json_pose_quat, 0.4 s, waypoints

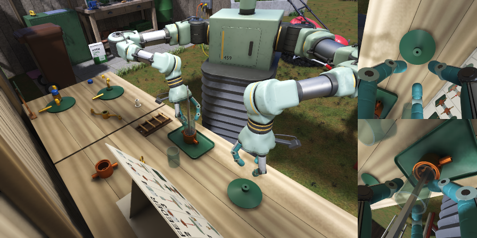R 391 -113 122, 19 39 -90, -98 0 -21, 46, tips 0 -32 146, 23 13 146, -29 16 146. L 553 180 158, -1 1 -100, 82 58 -1, 39, tips 0 27 147, 23 -13 146, -24 -14 146. Base. Camera 1000 211 663, -68 -41 -61, -47 88 -7
{"right": {"position": [0.391, -0.113, 0.122], "rotation": [0.211, -0.705, 0.674, 0.066], "gripper": 0.046, "thumb": [0.000, -0.032, 0.146], "index": [0.023, 0.013, 0.146], "middle": [-0.029, 0.016, 0.146]}, "left": {"position": [0.553, 0.180, 0.158], "rotation": [0.009, -0.461, -0.887, -0.002], "gripper": 0.039, "thumb": [0.000, 0.027, 0.147], "index": [0.023, -0.013, 0.146], "middle": [-0.024, -0.014, 0.146]}, "base": [0.000, 0.000, 0.000]}

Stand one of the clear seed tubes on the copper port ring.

{"right": {"position": [0.391, -0.113, 0.111], "rotation": [0.206, -0.706, 0.674, 0.064], "gripper": 0.031, "thumb": [0.000, -0.019, 0.142], "index": [0.011, 0.005, 0.141], "middle": [-0.014, 0.004, 0.140]}, "left": {"thumb": [0.000, 0.027, 0.146], "index": [0.024, -0.014, 0.146]}}
